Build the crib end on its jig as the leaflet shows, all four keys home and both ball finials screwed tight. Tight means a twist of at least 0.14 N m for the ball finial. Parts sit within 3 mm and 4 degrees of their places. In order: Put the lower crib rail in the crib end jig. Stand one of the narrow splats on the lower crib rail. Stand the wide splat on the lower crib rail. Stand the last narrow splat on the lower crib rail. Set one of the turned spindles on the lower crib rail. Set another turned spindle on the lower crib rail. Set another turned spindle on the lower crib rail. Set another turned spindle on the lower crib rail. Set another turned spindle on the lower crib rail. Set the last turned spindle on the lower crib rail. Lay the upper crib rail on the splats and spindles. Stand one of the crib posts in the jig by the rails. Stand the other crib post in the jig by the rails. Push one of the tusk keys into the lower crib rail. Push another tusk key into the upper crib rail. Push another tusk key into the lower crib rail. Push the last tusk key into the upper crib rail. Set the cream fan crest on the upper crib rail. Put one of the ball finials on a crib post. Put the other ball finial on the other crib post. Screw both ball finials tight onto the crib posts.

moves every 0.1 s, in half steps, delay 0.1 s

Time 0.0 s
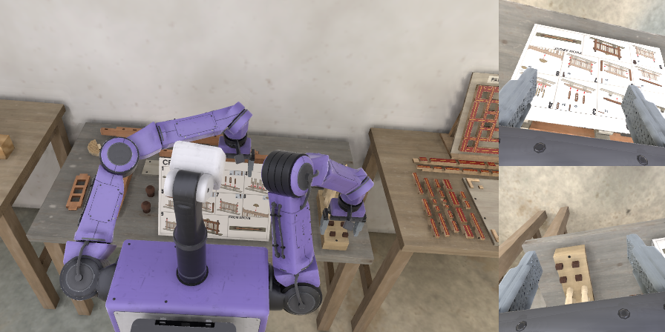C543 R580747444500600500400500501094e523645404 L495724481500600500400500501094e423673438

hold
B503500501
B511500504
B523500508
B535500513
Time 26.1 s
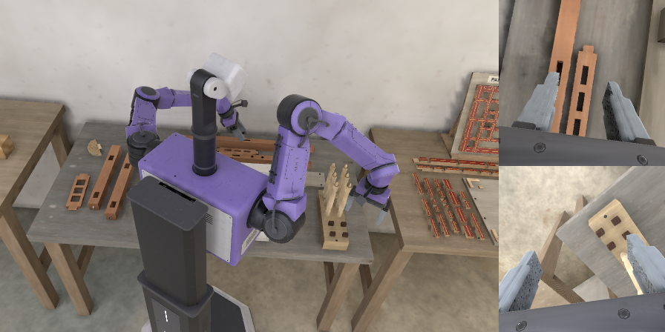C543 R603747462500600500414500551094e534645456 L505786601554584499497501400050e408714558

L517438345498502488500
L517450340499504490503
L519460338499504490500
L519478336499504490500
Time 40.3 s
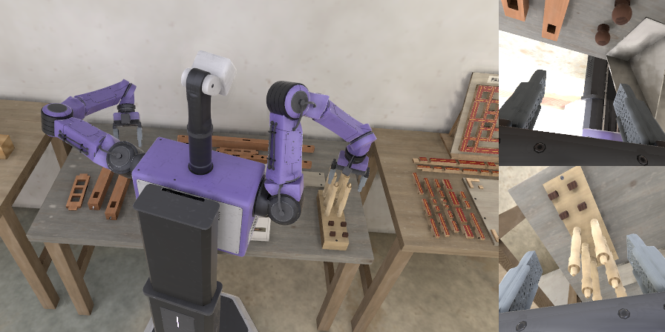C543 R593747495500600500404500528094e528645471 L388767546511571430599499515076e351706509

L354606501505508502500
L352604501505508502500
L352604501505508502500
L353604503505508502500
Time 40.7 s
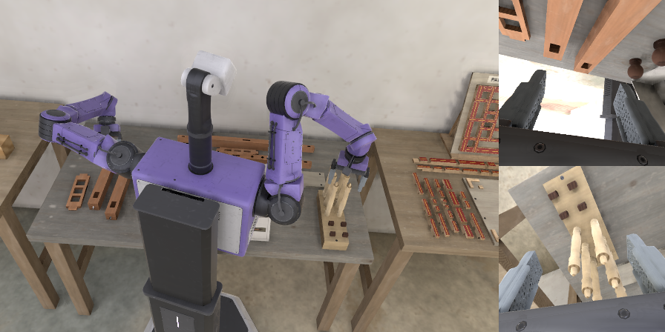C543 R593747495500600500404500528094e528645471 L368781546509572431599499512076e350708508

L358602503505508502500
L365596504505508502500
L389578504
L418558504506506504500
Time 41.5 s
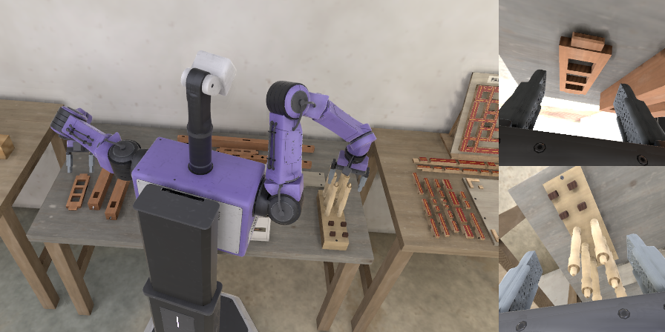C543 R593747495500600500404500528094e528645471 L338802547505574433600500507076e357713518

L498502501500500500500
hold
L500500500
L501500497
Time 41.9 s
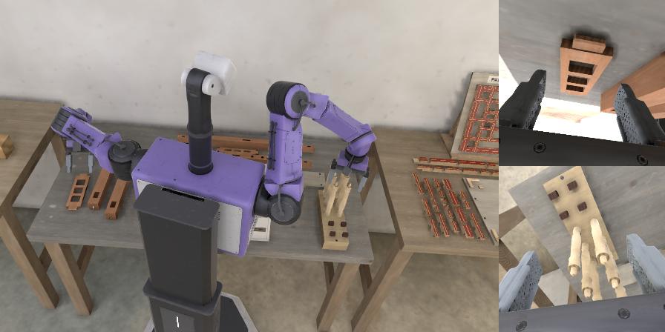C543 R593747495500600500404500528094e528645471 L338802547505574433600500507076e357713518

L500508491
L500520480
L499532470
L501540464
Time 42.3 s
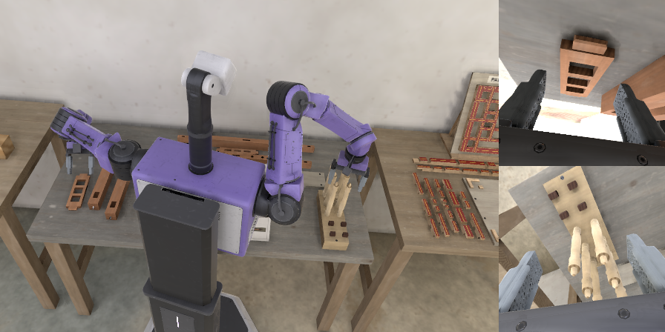C543 R593747495500600500404500528094e528645471 L338804545504574433600500507076e357713518

L502538466
L501532471
L501522479
L500514487
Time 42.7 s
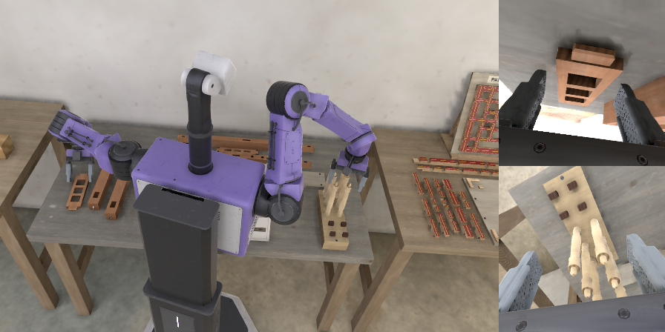C543 R593747495500600500404500528094e528645471 L338810540505574433600500507076e355715516

hold
hold
hold
L502500499500500500460
L502500499500500500460
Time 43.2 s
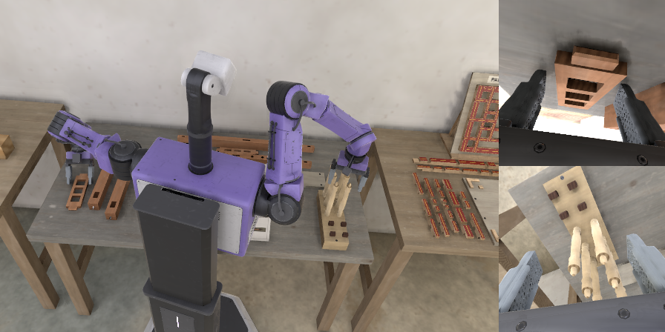C543 R593747495500600500404500528094e528645471 L338811539505574433600500507076e355715515

L500500500500500500460
L500500500500500500490
L500500500500500500490
L500500500500500500490
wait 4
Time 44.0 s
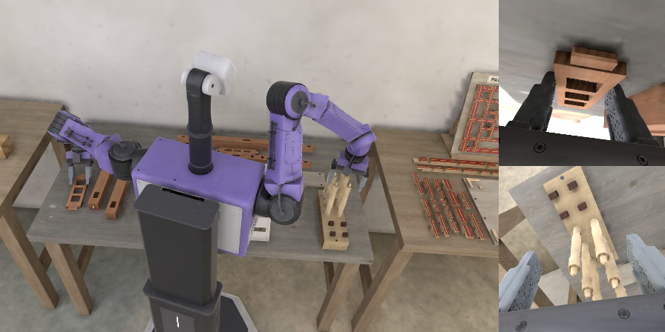C543 R593747495500600500404500528094e528645471 L338811539505574433600500507055e355715515

L500476500
L503450501503500501500
L513418509512502503500
L530396517524504504500
L557386535536504505500e447528370
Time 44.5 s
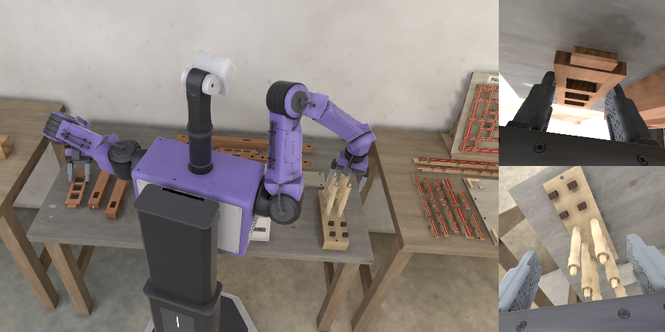C543 R593747496500600500404500528094e528645471 L338805540504576435600500506055e351713510

L581386550543504506500
L599390564545502507500
L610396569544502508500
L621404573543502506500
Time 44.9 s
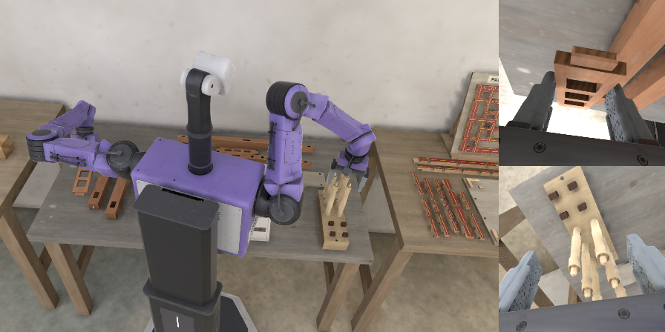C543 R593747495500600500404500528094e528645471 L349788546500588452600502504055e345717492

L628412574540502505500
L631418575539502503500
L635422575539502503500
L640428575538502502500
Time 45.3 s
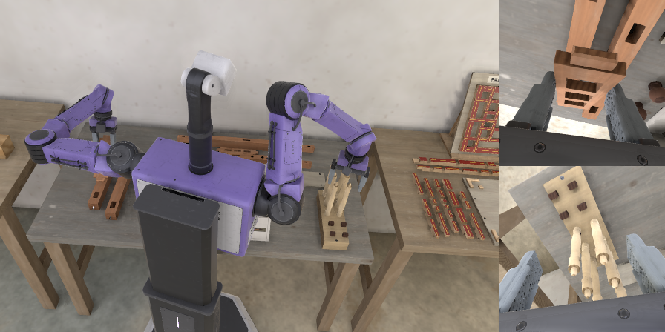C543 R593747495500600500404500528094e528645471 L368774558496596473600505504055e345717493

L642430574538502502500
L645434573538502502500
L646436570540504501500
L650440568539504499500
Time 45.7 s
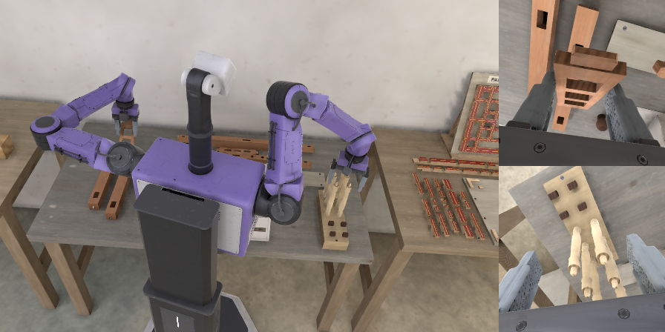C543 R593747495500600500404500528094e528645471 L392762571493600495600507504055e349707506

L653442565541504498500
L656444559541504498500
L661446554543504497500
L665450544543504497500
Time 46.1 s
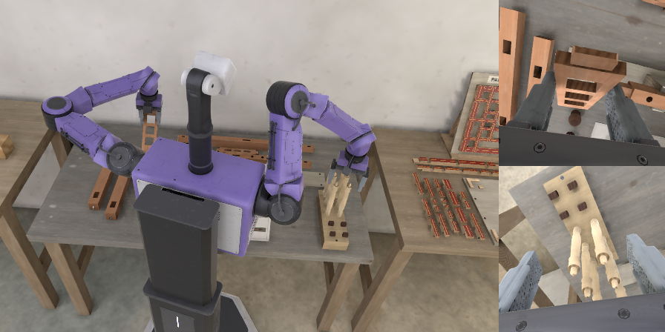C543 R593747495500600500404500528094e528645471 L415753581493598517600507503055e358696517

L668454533543504497500
L671460520543504497500
L672464507543506497500e601458567
L671468492540506496500
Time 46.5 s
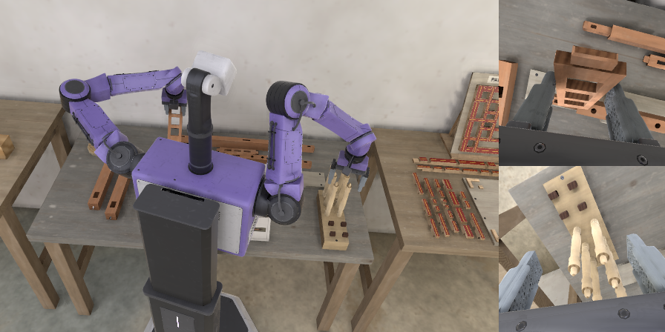C543 R593747495500600500404500528094e528645471 L440746587493592539600506503055e372687528

L670474475539506497500
L667478460536506496500
L665484446533506495500
L658492432529506495500
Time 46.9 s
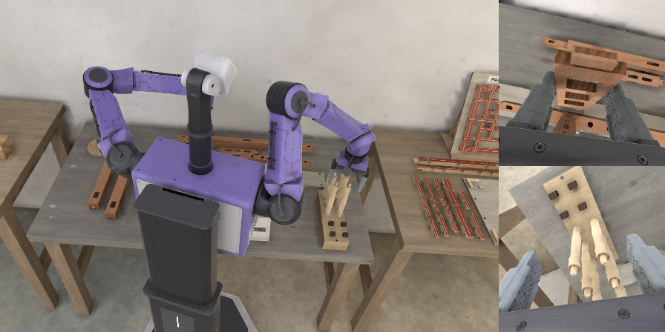C543 R593747495500600500404500528094e528645471 L466741583495582557600505502055e390681537

L653498421526508494500
L639514416526508494500
L623528419525508492500
L586540439520506495500
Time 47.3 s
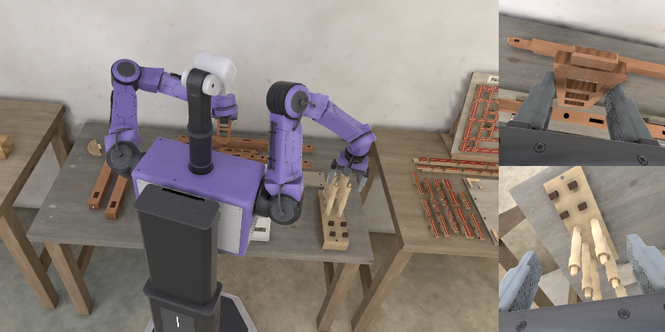C543 R593747495500600500404500528094e528645471 L489742572499572569600502499055e412678539

L549546463
L519536484505502497500
hold
L501510497
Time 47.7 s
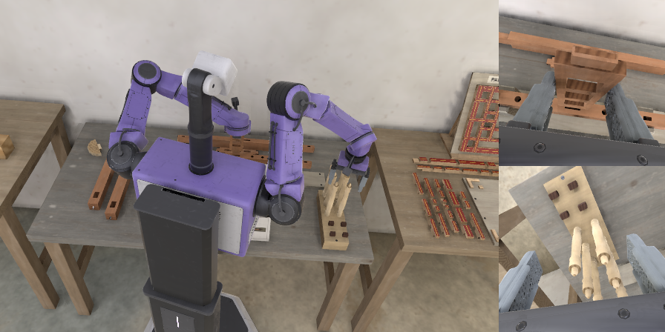C543 R593747495500600500404500528094e528645471 L498748566502567574600500497055e420679540

hold
hold
L500500500
hold
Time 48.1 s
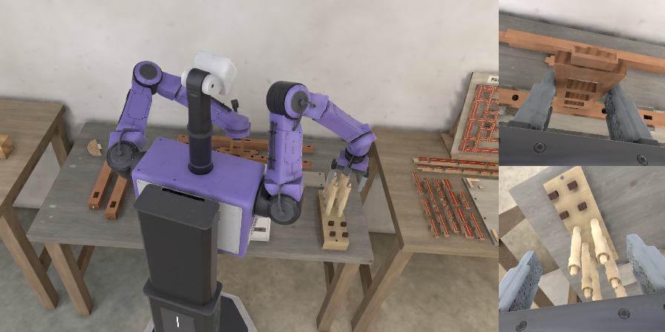C543 R593747495500600500404500528094e528645471 L498749566502567574600500497055e421680540

L498506501
L497514499
L497522499
L497526499
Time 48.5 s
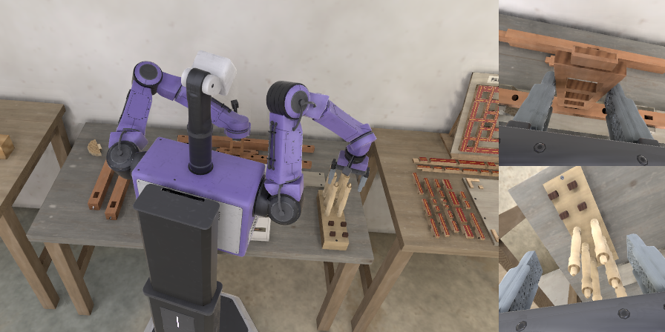C543 R593747495500600500404500528094e528645471 L498749566502567574600500497055e421680540

L499526498
L499524498
L500518500
L500510500500500500500
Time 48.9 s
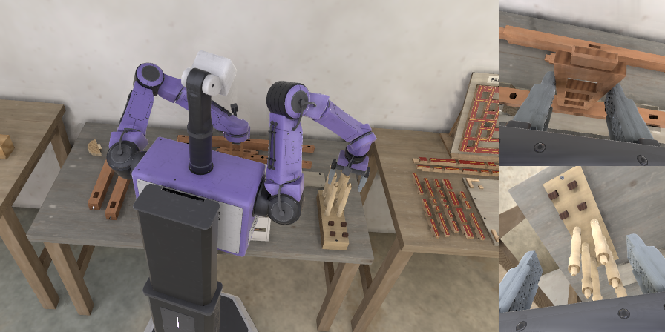C543 R593747495500600500404500528094e528645471 L498753566502567574600500497055e422682541

hold
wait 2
L500500500
hold
hold
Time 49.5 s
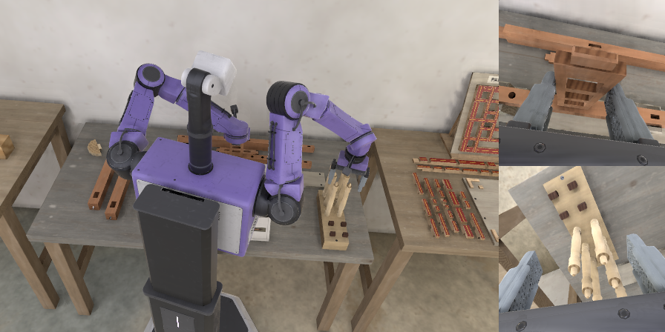C543 R593747495500600500404500528094e528645471 L498754566502567574600500497055e422682541

hold
L500500500500500500517
hold
L500502500
hold
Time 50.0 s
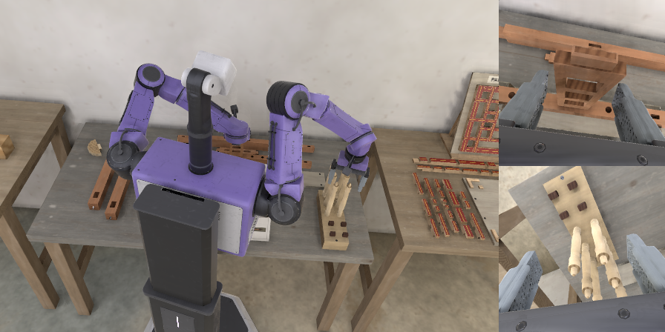C543 R593747495500600500404500528094e528645471 L498754566502567574600500497072e422682541

hold
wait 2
L498494492
L499484483
L498470468
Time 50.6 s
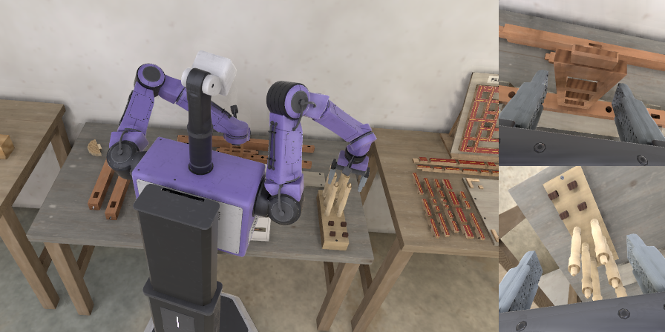C543 R593747495500600500404500528094e528645471 L498754565502567574600500497072e422682541

L499460456
L498458454
L499466461
L499478474
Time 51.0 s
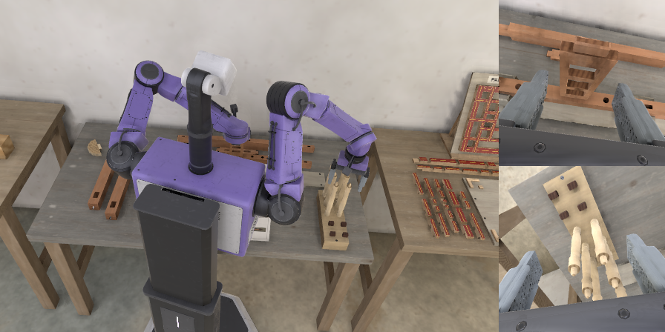C543 R593747495500600500404500528094e528645471 L497749559503567574600500497072e422679540

hold
hold
hold
hold
R500492500e500494500 L498492501e500492500
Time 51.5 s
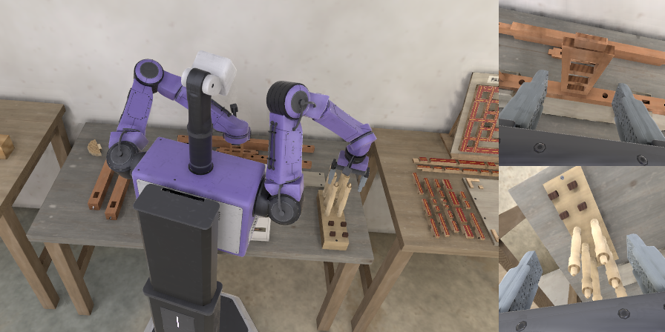C543 R593747495500600500404500528094e528645471 L497747557502567574600500497072e422677539

R500478500e500478500 L498478501e500478500
R500460500e500460500 L498460501e500460500
R500444500e499448498 L500444500e500446500
R499438498e499442498 L500438500e499442498
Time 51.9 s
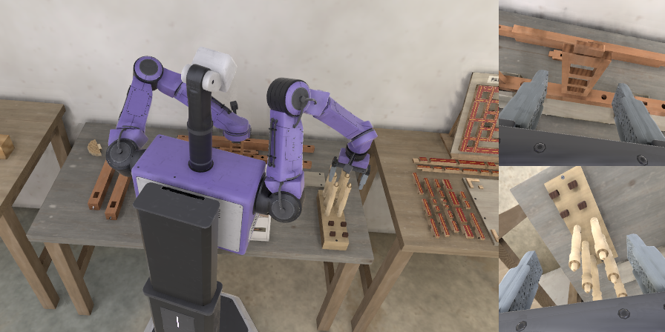C543 R593742496500600500404500528094e528640471 L497742557502567574600500497072e422672539

R499444498e500442500 L500444500e500442500
R500460500e504454503 L500460500e503456501
R500478500 L500478500
hold
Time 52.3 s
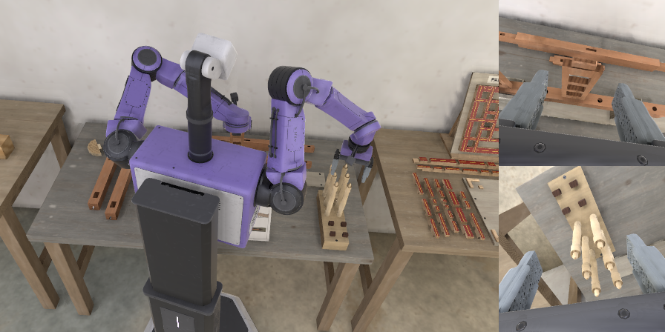C543 R593735495500600500404500528094e528633471 L497734557502567574600500497072e422664539

hold
hold
B499500499
B492500493
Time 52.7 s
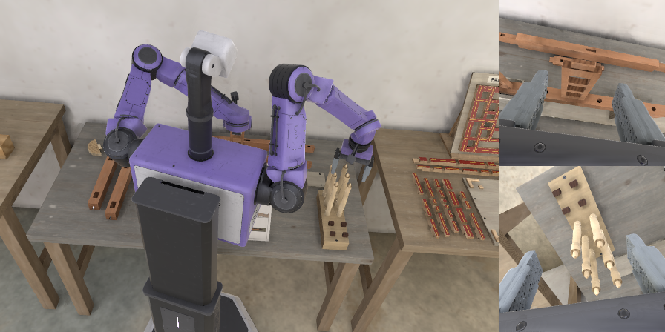C543 R593735495500600500404500528094e528632471 L497734557502567574600500497072e422664539

B478500480
R499498494 B463501466
L500492487 B451502454
R499496485 L500492484 B443503447
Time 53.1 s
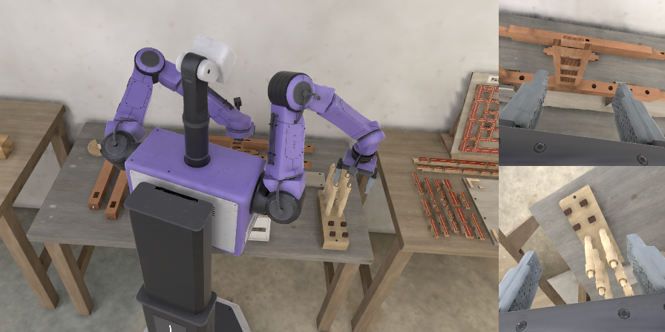C543 R593735472500600499407500536094e526632453 L503734542509567574599500488072e427664529

B441503446
L498500501500502500500 B444503450
B451502458
B463501468
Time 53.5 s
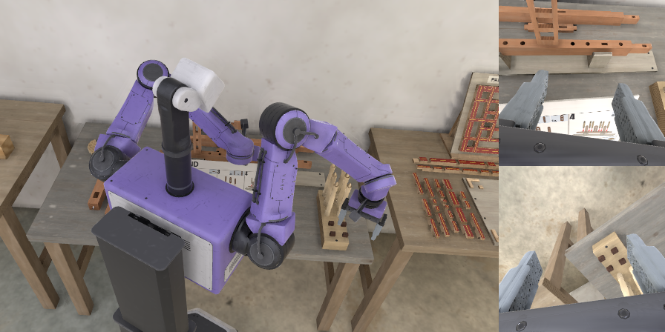C543 R588734430500600500413500550094e519632422 L509734512520567572596500473072e432664513

L499502506500500500500 B479501481
B495500493
R505504512 L504506510 B511500500
B526500501
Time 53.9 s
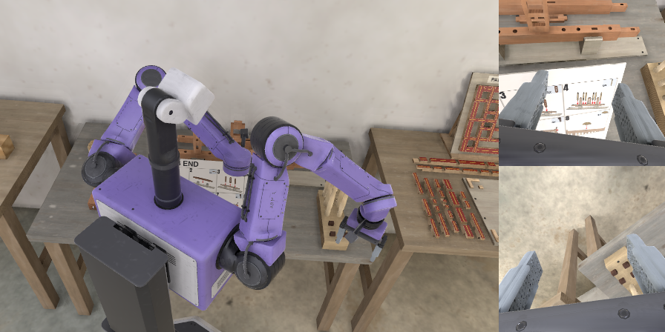C543 R586734421500600501415500553094e517632416 L510733505523566572595500470072e433664509

B540500500
B550500500
B558500500
B562500500
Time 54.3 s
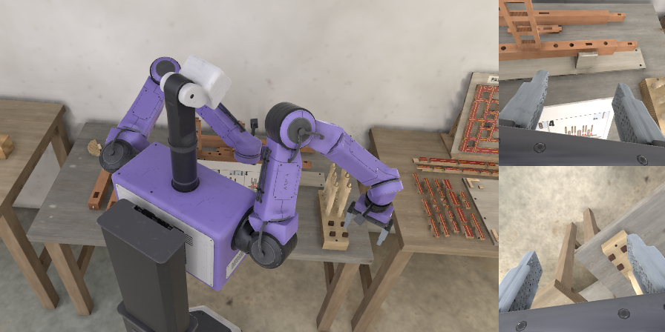C543 R597735440500600500415500553094e528632434 L521734524522566571595500470072e444664527

B563500499
B560500500
R499498498 B554500500
B545500500
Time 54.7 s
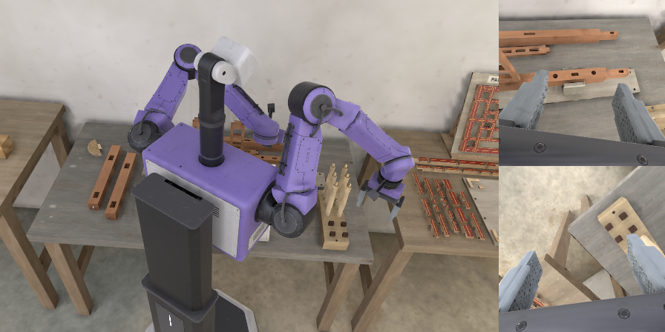C543 R609735460500600500415500553094e539632451 L533734544522567571595500470072e454664543

B533500500
B519500500
hold
hold
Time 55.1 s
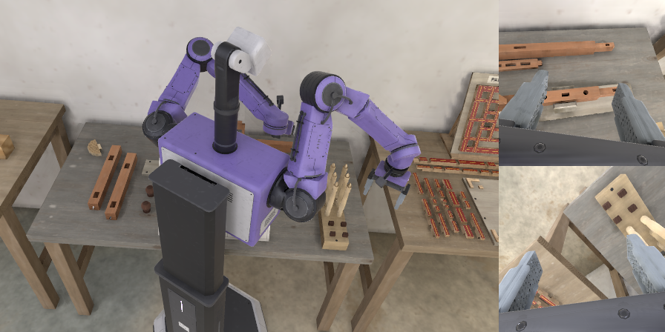C543 R616735470500600499415500553094e546632463 L540735555522567571595500470072e462664556

hold
hold
hold
hold
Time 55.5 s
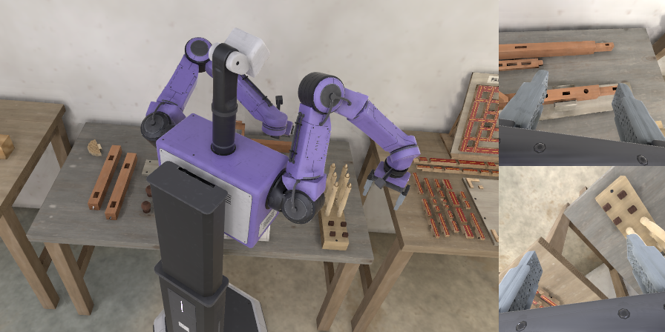C543 R615734469500600500415500553094e546632463 L539734553522566571595500470072e462664556

Le503472482
Le509442458
Le513416436
Le517408419
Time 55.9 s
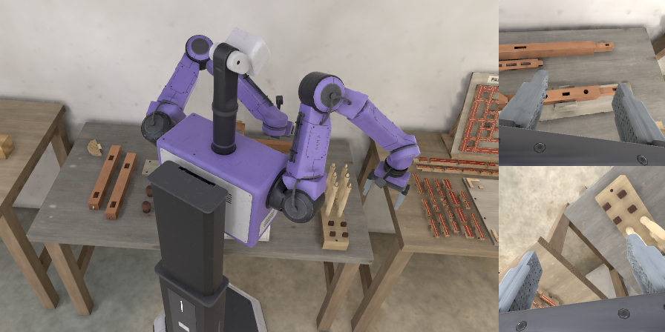C543 R615734469500600500415500553094e546632463 L539734554522566571595500470072e463661554

L500500500e518410408
Le519416396
Le521422387
Le522430378
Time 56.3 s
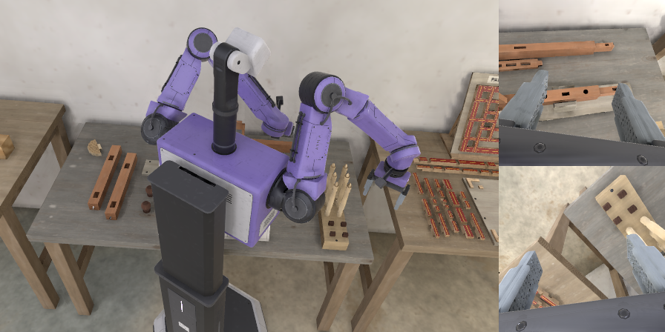C543 R615735469500600500415500553094e546632463 L539734554522566571595500470072e466644536

Le519448396
hold
hold
hold
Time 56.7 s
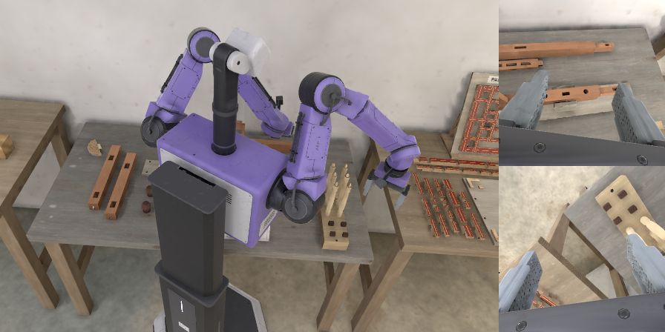C543 R615735469500600500415500553094e546632463 L539734553522566571595500470072e469638524

hold
hold
hold
L493510517490490495483
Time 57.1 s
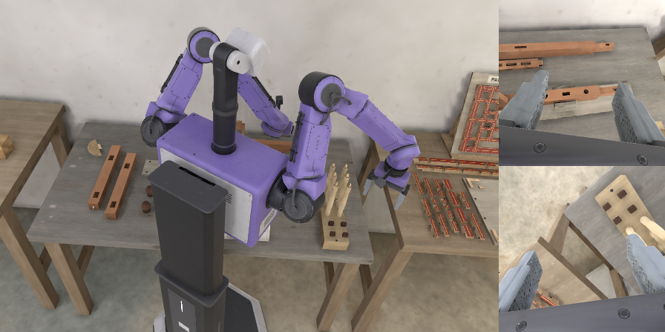C543 R615735469500600500415500553094e546632463 L539734554522567571595500470072e469637523

L486524536481478487500
L475544563467460481500
L468560583458448473500
L463568592450440469500
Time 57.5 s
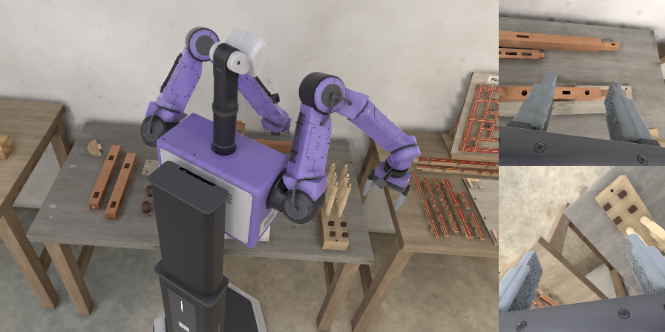C543 R615735469500600500415500553094e546632463 L537738559518573566598491483055e467639529

L462572596447436466500e444562606
L460574598446434465500e437568602
L459576596446434465500e432576596
L458578595447434464500e425584591
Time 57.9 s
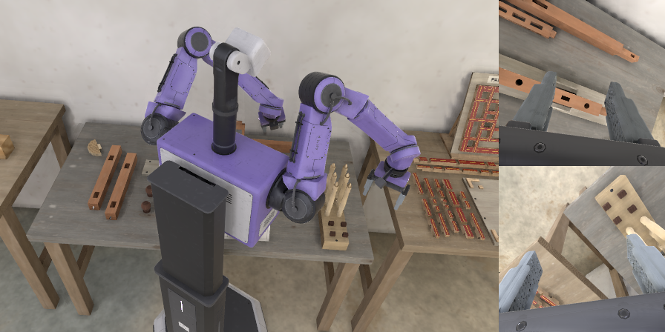C543 R615735469500600500415500553094e546632463 L532749574513586549594474522055e460648545

L456582593447434464500
L449588591447434464500
L447592588449434462500
L441598585449434462500
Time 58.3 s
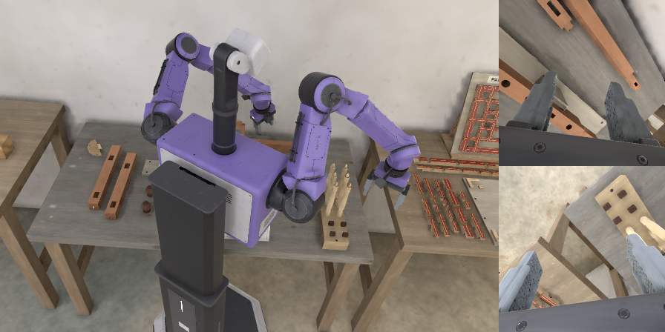C543 R615735469500600500415500553094e546632463 L525762588517595527573470561055e448662559

L439602582450434461500
L436606582449434459500
L433606582452436460500
L433602579453438461500
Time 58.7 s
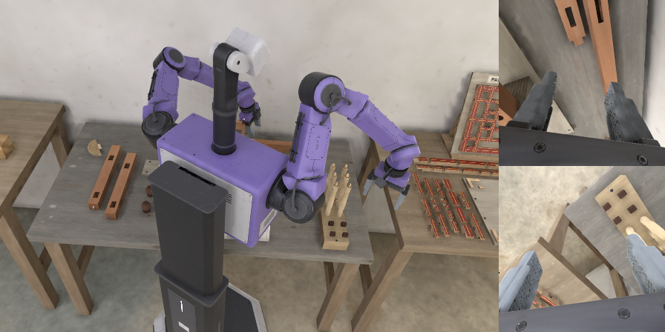C543 R615735469500600500415500553094e546632463 L516778601530595509541479589055e435680567

L436594576457442463500
L447576561467452471500
L461554544476466478500
L480530525487480488500
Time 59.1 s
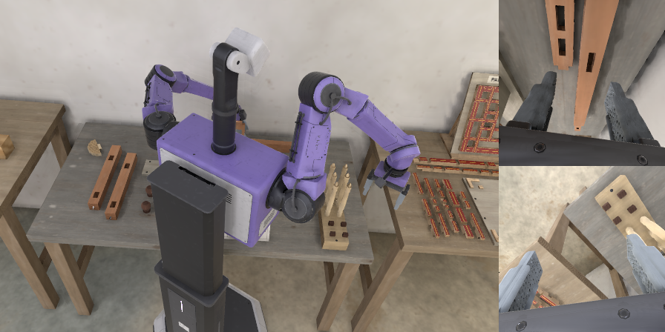C543 R615734469500600500415500553094e546632463 L506792612546589499510496599055e426698568

L492514512493490492500
hold
hold
hold
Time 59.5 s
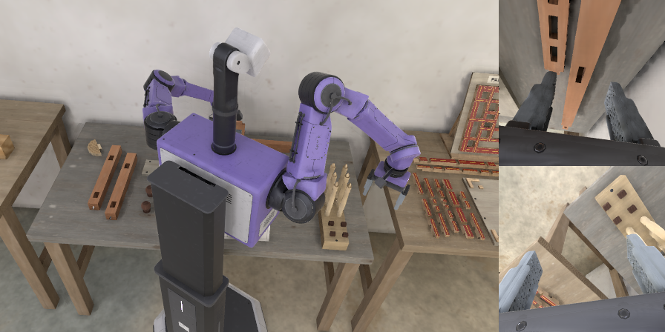C543 R615735469500600500415500553094e546632463 L504795615550587499503500600055e424703567

hold
L507512496500502500500
L515526495
L524544495
L530554495
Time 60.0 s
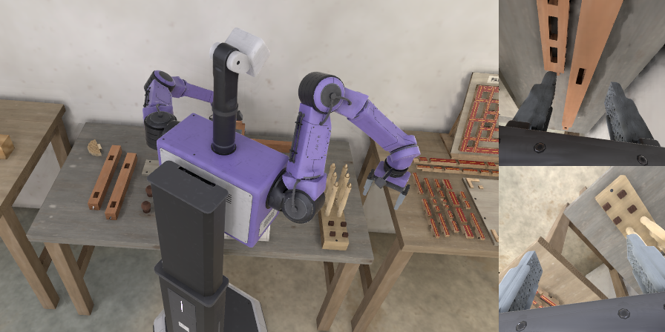C543 R615734469500600500415500553094e546632463 L505796614550587498504500600055e425704567

L530552498
L524542498
L514526498
hold
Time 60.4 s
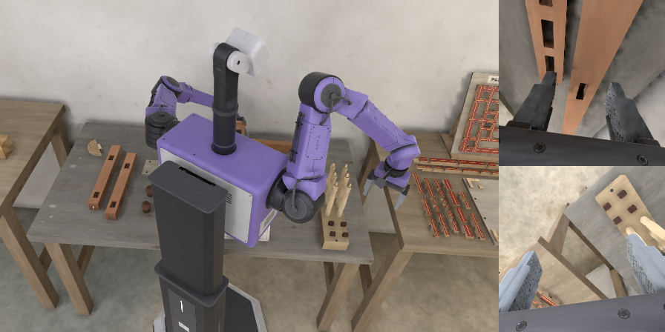C543 R615735469500600500415500553094e546632463 L510805614550587498504500600055e432711567

L503504500
hold
hold
L500500500500500500460
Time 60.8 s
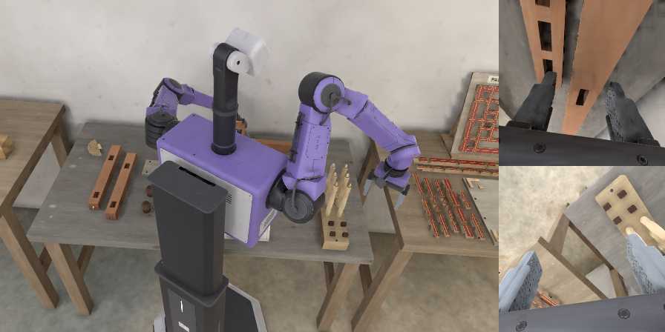C543 R615735469500600500415500553094e546632463 L510806614550587498504500600055e432711567

L500500500500500500460
L500500500500500500463
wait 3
L500478500
L500456500
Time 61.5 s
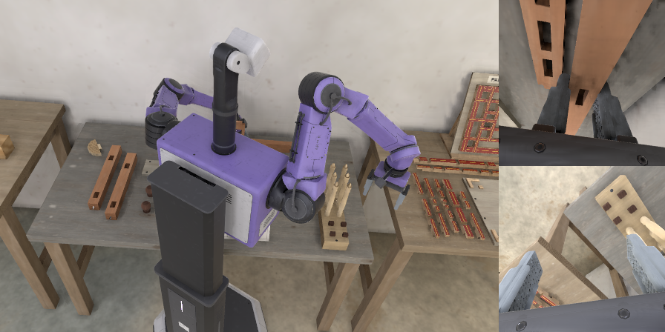C543 R615735469500600500415500553094e546632463 L510806614550587498504500600028e432711567

L500438500
L502438499
L499452498
L499470498
